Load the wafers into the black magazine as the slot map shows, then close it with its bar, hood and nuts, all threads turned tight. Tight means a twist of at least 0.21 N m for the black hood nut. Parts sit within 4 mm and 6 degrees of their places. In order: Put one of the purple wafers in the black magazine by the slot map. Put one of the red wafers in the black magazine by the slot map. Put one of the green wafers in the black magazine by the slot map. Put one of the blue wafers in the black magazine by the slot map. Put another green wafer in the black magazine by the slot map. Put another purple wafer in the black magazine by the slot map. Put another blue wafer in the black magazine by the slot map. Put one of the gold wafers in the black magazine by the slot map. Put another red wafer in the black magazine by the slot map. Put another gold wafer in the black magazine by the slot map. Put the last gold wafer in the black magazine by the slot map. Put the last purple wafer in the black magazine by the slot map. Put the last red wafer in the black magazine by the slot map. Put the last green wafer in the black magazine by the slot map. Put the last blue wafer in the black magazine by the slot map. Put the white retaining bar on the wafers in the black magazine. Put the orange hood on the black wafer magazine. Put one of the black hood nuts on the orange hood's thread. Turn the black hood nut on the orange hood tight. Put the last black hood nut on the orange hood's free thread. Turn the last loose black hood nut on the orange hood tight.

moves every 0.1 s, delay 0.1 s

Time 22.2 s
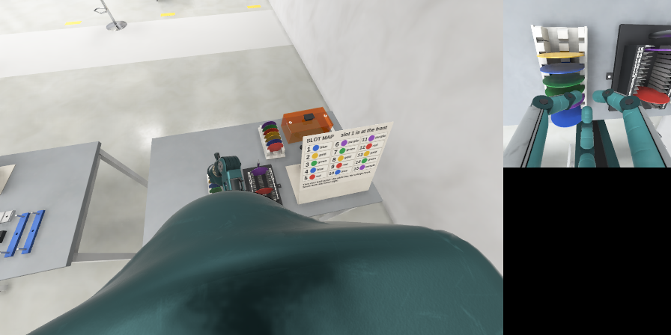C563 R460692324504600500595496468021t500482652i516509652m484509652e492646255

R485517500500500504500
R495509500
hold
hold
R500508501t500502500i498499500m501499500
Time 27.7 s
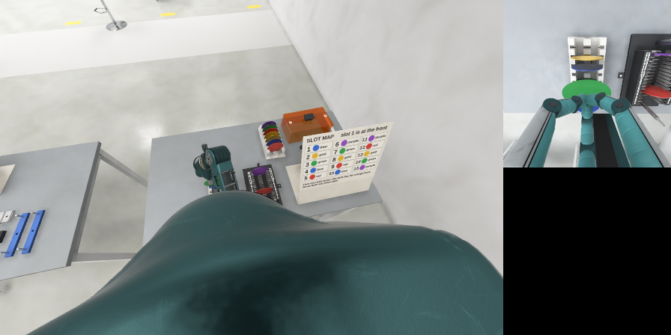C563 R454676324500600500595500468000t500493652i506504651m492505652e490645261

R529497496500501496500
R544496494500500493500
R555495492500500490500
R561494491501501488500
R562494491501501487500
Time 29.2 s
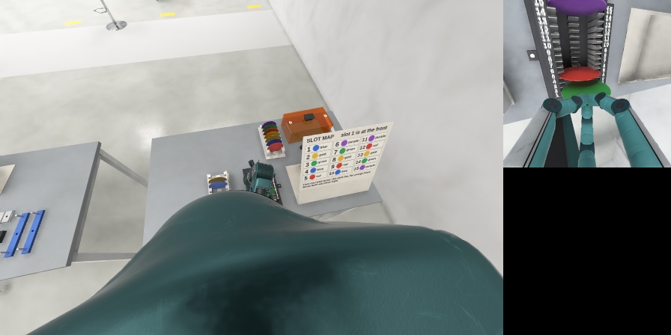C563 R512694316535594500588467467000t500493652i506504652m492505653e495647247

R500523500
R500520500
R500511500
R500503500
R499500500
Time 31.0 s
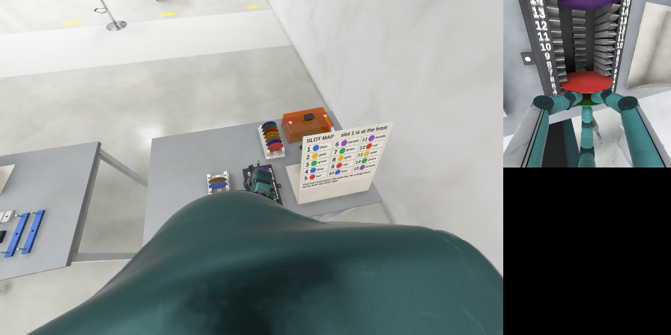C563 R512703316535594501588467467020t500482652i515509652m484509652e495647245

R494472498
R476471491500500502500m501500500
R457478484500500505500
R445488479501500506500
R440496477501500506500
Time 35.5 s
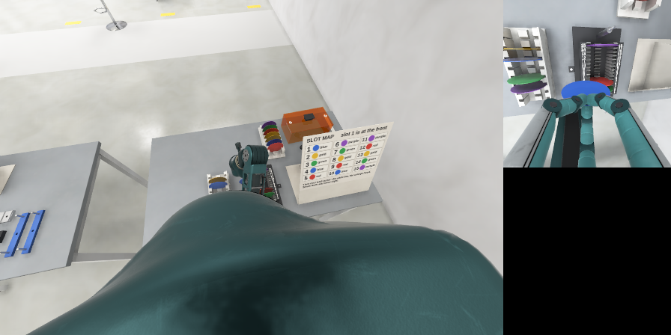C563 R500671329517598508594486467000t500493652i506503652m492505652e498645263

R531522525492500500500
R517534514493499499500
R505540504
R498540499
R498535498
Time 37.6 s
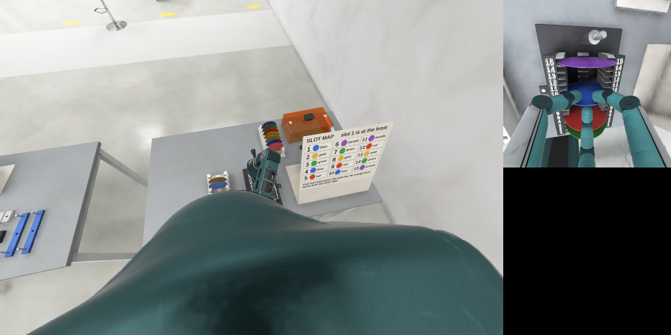C563 R510703337518598500594483469022t500480652i517510652m483510652e501644267

R499487500
R497476499500500501500
R484473494500501502500
R469477489500501503500
R456486484500500504500
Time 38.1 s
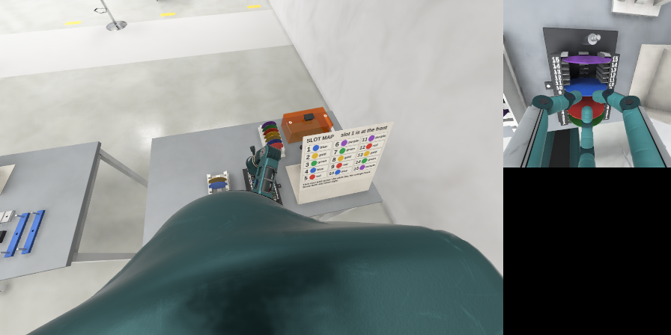C563 R506693335516599501594485469021t500481652i516509652m484509653e499644265

R449494481499500505500
R447498480499500505500
R446499481500500506500
R447500481500500506500
R448501481500500506500
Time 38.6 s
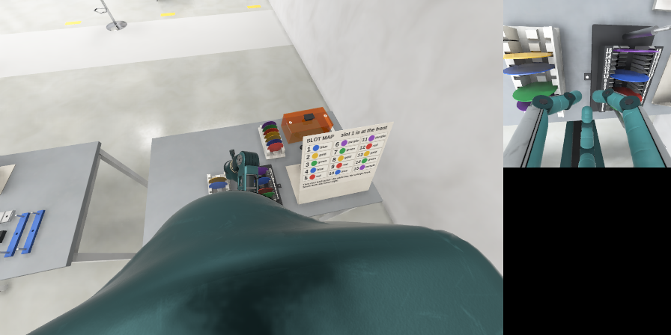C563 R478691325508600500595493469021t500481652i516509652m484509653e494646254

R450505482500500506500
R454510484500501505500
R469515489
R485517495500500502500
R495512498
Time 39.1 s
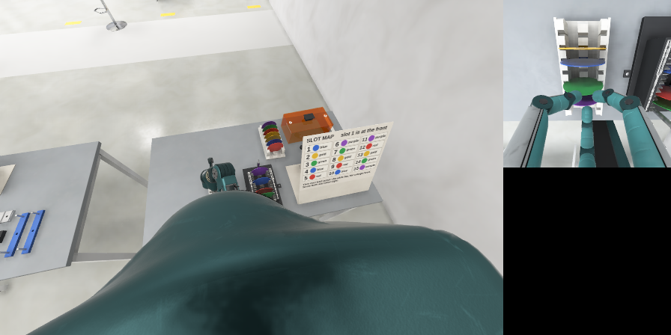C563 R456695317501600500595499468021t500481652i516509652m484509653e493647250

hold
hold
hold
R501508501t500502500i498499500m503499500
R502515501t500504500i496498500m504497500
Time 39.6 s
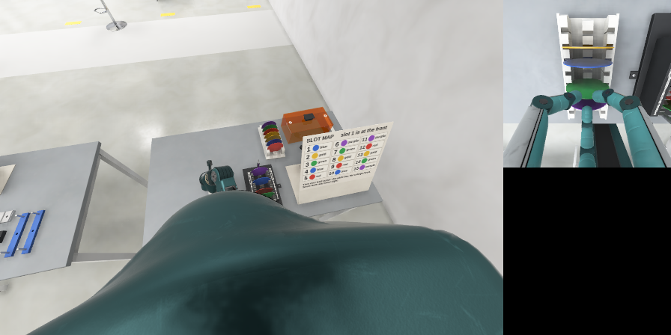C563 R455697317500600500595500468021t500481652i516509652m484509653e493647249

R502514501t500504500
R501508501t500504500i496498500m505497500
R500504500t500504500i496498500m505497500
Rt500504500i496498500m505497500
Rt500504500i496498500m505497499
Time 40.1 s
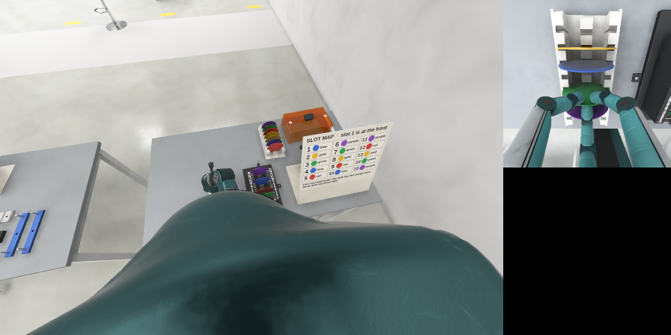C563 R456703317500600500595500468008t500487652i511507652m490506653e493647249

R500497500t500505500i496498500m501499499
R500484500t500505500i500500499
R500469501t500502499i497498498m505497497
R500454501t500505496i492495495m513493493
R500447500t500508494i486492492m518490489
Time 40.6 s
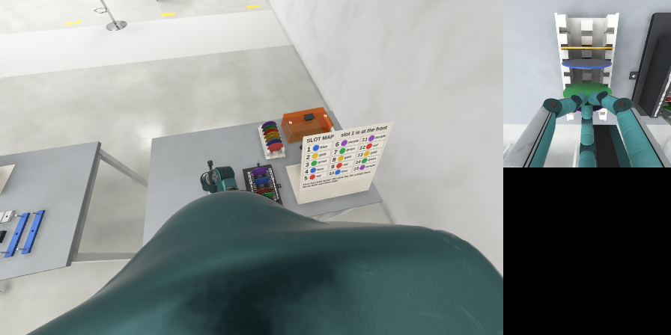C563 R456694317500600500595500468003t500491653i509505652m491505653e493647250

R500454500t500510494i486492491m518490489
R500467500t500509495i487493492
R500483500m516491490
Rt500509495
hold
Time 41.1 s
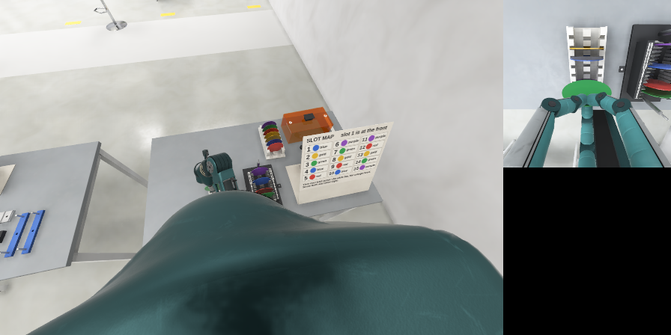C563 R456676317500600501595500468000t500492651i507504651m492505652e492646255

hold
R511498506500500499500
R524497514500500498500
R536495523499500497500
R544494528499500496500
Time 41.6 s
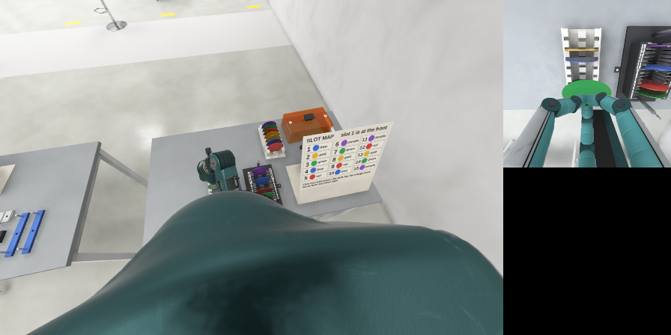C563 R461675320501600500595499468000t500492651i506504651m492505652e492646257

R549494530499501494500
R550494530499501494500
R550493530499500494500
R550494530499500494500
R550497531499500493500
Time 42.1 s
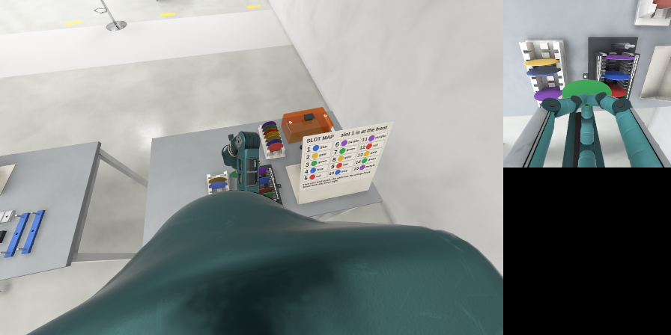C563 R486672336510600498594490468000t500492651i506504651m492505652e496642272

R547502529499500494500
R534516521500500496500
R519530511
R508539504
R501541501
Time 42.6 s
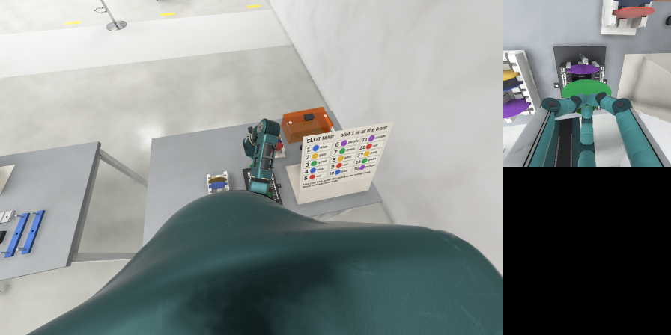C563 R507678348517598496593482468000t500492651i506504651m492505652e502638282

R499538499500500499500
R499532499
R499525500
R500520500501500500500
R500511500
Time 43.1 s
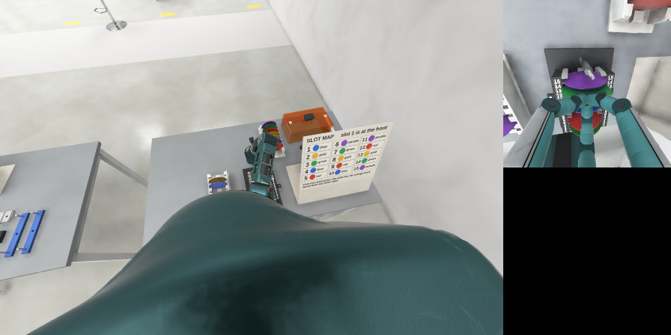C563 R508698348518598496593481468000t500492651i506504651m492505652e501639280

hold
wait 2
R500500500
Rt500507496i490494493m514492491
Rt500500498i497499497m506497495
Rt500492501i506504501m496502499
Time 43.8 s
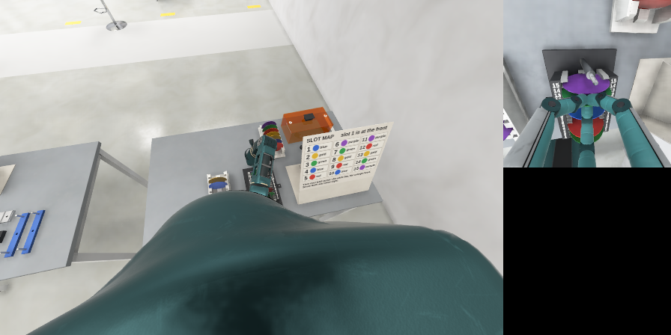C563 R508700349518598497593482468000t500492651i507504651m492505652e501639280

Rt500490502i509505502m492504500
Rt500489502i510506502m492505500
Rt500492502m494504501
Rt500493502i503502501m498501501
Rt500499500
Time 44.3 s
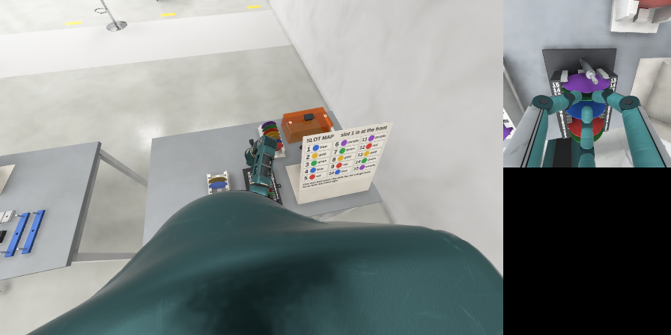C563 R508699349518598497593482468022t500480653i516509652m484509652e501639280

R498494499t500501500i499500500
R496483496t500502500
R486478489500500502500t500502500
R472482478501500503500
R460489469501500504500
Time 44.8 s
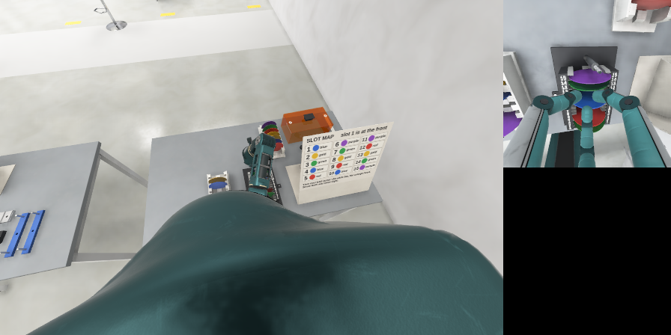C563 R503693345516599497593484468021t500481653i516509652m484509653e500640278

R455495465500500505500
R454499465500500505500
R454500465500500505500
R454500465501500506500
R455500465501500506500
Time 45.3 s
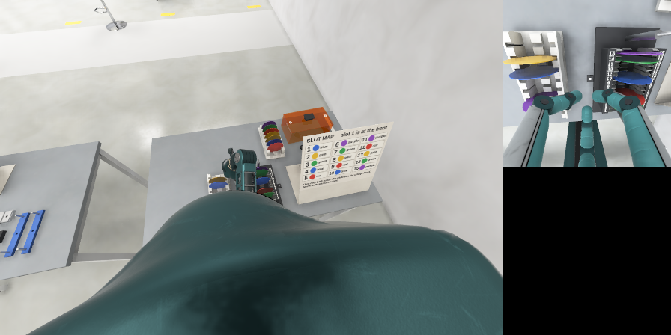C563 R477691325507600499594493467020t500482653i516509652m484509653e494646256

R456503466500499505500
R458508468500499505500
R467513475500500504500
R481517485
R492515494
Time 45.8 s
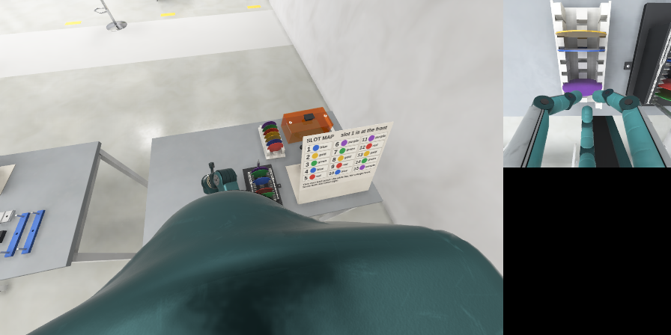C563 R458695311501600500595499468020t500482653i516509652m484509653e495647244

R498508499500500501500
hold
hold
hold
R499507499t500506500i496498500m505497500
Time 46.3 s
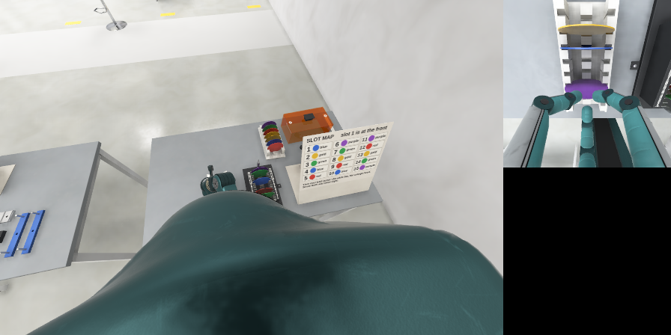C563 R457697310500600500595500468020t500482653i516509652m484509653e495647243

R499514500
R500513500t500506500i496498500m505497500
R500509500t500506500i495497500m505497500
Rt500506500m505497500
R500501500t500506500i495497500m505497500
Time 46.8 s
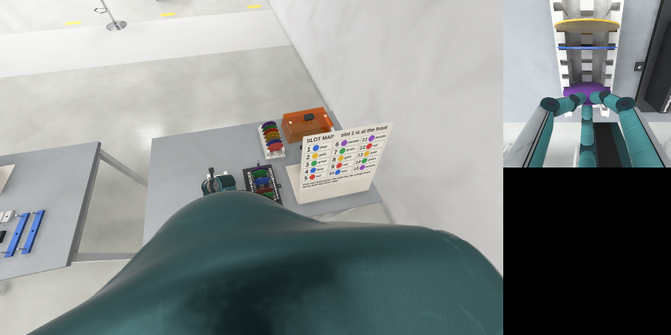C563 R457703310500600500595500468007t500490653i511507653m490506653e495647242

Rt500500499i495497500m501499499
R500498500i495497500
R500485500t500505498i497498498m506497497
R500469500t500510496i492496494m512493494
R500454501t500514494i487493490m518490490
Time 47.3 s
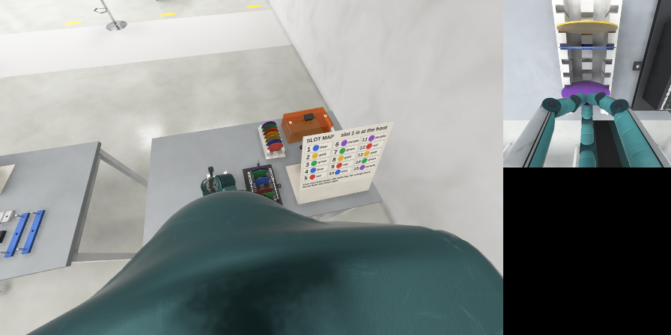C563 R457696310500600500595500468001t500493653i507504653m491505654e495647243

R500447500t500514493i485491490m519489489
R500453500
R500467500i486492491
R500483500m518490488
R500494500
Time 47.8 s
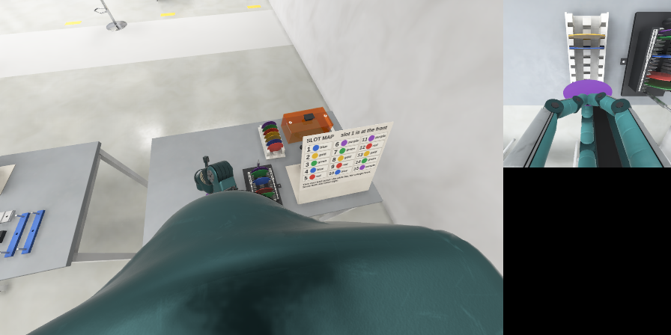C563 R457676310500600500595500468000t500494653i507504652m492505654e494647248

hold
hold
R504486500
R511474499500500499500
R530473496500501497500
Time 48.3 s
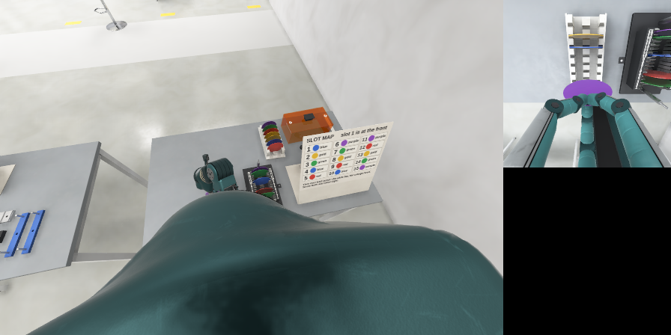C563 R458672310500600500595500468000t500494653i507504652m492505654e493647249

R548479493501501496500
R559488494505501496500
R563496498508501495500
R562500509508502493500
R558502521507502492500
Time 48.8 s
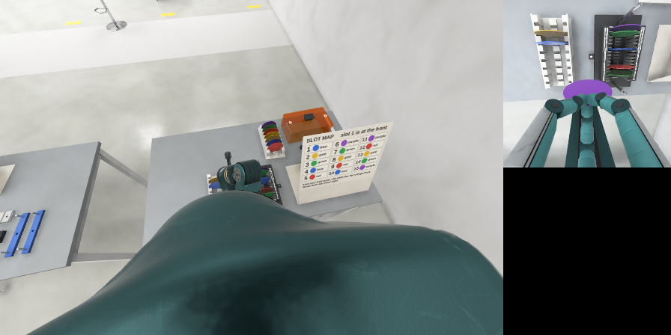C563 R485664309507599509594497466000t500494653i507504652m492505654e495647246

R553506531504502491500
R548513536500502491500
R536527531491501495500
R524541521485501499500
R512548510489500500500
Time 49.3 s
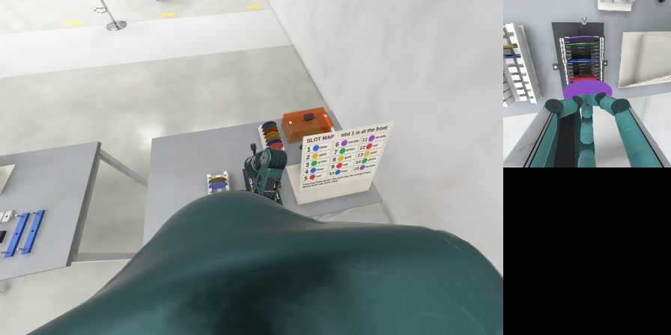C563 R511675324517598501592484464000t500494653i507504652m492505654e500645260

R503548503496500499500
R499542499
R499536498
R499529499
R500523500
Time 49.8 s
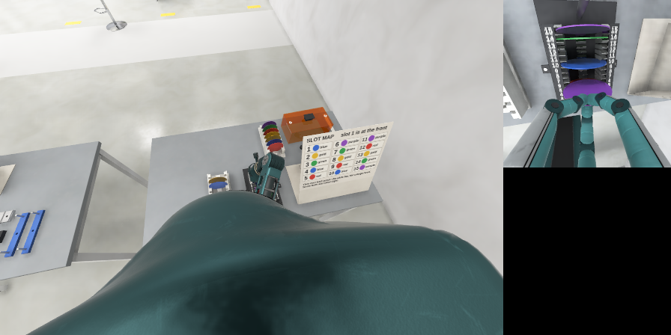C563 R512695325518598497592482465000t500494653i507504652m492505654e499646259

R500513500
R500504500
hold
hold
hold
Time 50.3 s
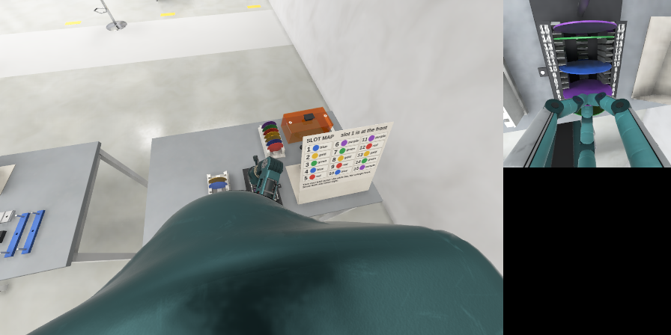C563 R512700325518598498592482465000t500494653i507504652m492505654e499646257

Rt500510495i489494493m514492492
Rt500503499i496498498m505497498
Rt500499500i501500500m499500500
R500500500t500499500i501501500
Rt500498499i502501499m499501499
Rt500498499i502501499m498501499
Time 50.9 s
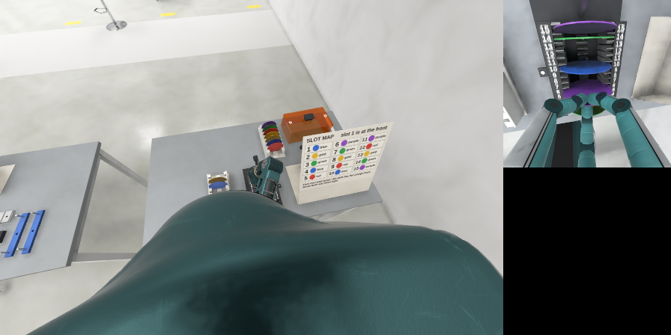C563 R512700325518598498592482464003t500492653i508505652m490506654e499646257

Rt500493500i505503500m496502499
Rt500489500i509505501m492504499
Rt500492500i507504501m494504499
Ri504502501
R499498500i501500500
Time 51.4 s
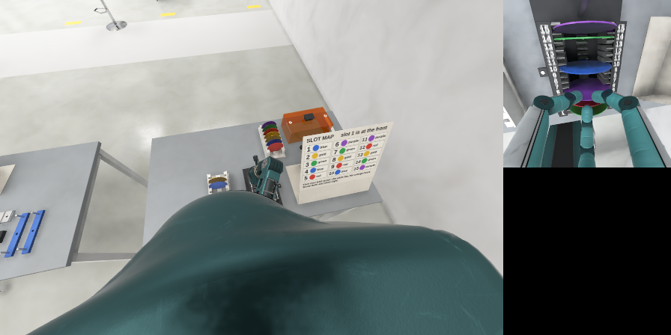C563 R512700325518598498592482464020t500482652i516509653m485509652e499646257

R495487500500500501500
R487477502m500500501
R468478504500499503500
R449486506500499505500
R438494506501499506500
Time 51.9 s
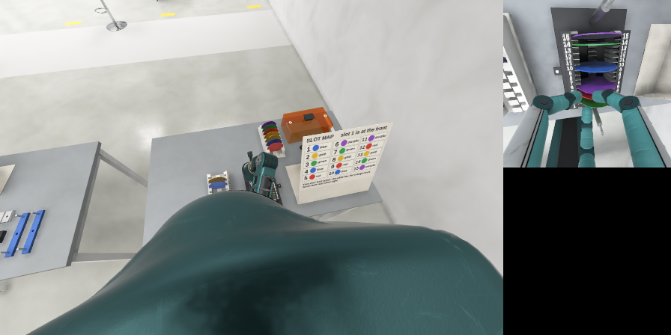C563 R502692326515599498593485465021t500482652i516509652m483510653e497646258

R436498507501499506500
R436499507501498506500
R437500507501498507500
R438504506501499507500
R443508506501499506500
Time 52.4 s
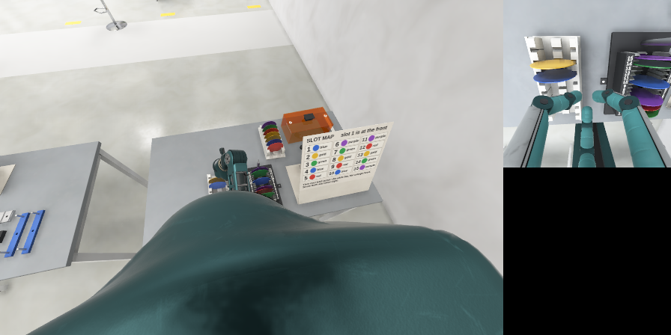C563 R464691330504600500595496468021t500482652i516509652m484509653e491645261

R461514505
R479518503501500503500
R492514501
R499505500500500501500
hold
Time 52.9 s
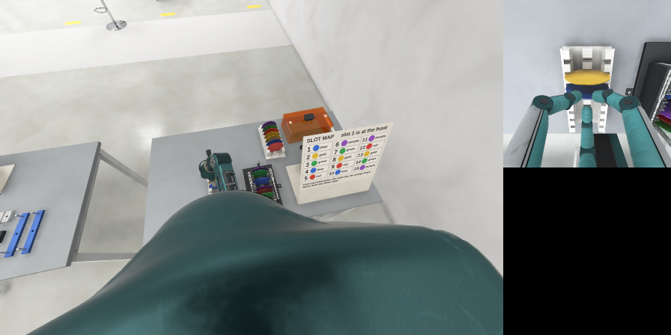C563 R453697331500600500595500468021t500482652i516509652m484509653e489645263

R500500500
R500502500t500503500i498499500m503498500
R500508500t500505500i496498500m505497500
R500514500
R500513500t500505500i496497500m505497500
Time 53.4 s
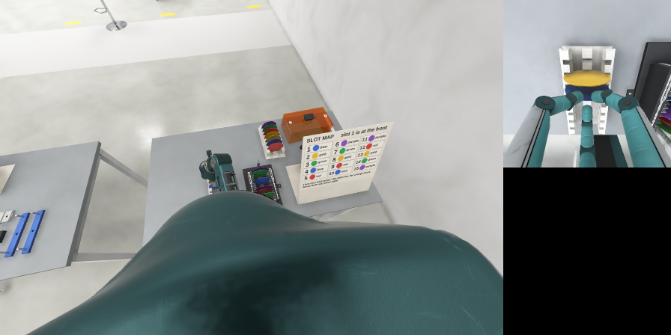C563 R453700331500600500595500468015t500485652i514508653m486508653e489645263

R500508500t500505500i496497500m505497500
R500504500t500505500i496497500m505497500
Rt500505500i495497500m506497499
Rt500499500i495497500m501499499
R500498500t500499500i495497500
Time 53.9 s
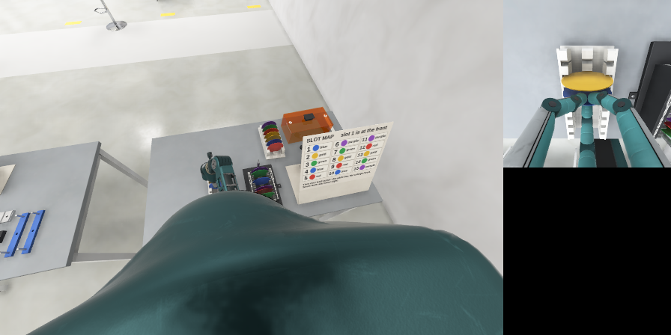C563 R453703331500600500595500468003t500491653i508505653m491505654e489645263

R501485500t500504498i496497497m507496496
R500469500t500510496i491495493m513492493
R500454500t500514493i486492489m519489489
R500447500
R500453500
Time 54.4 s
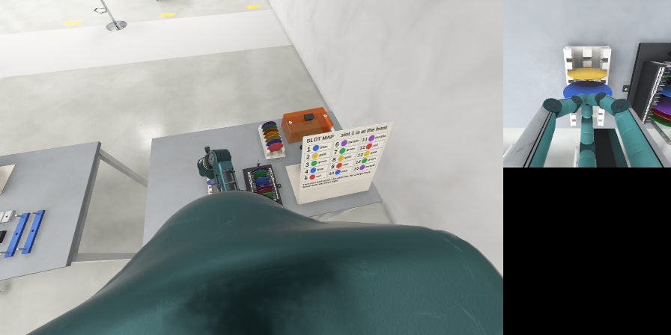C563 R453685331500600500595500468000t500493652i506504652m492505653e489644264

R500466500
R500483500
hold
hold
hold
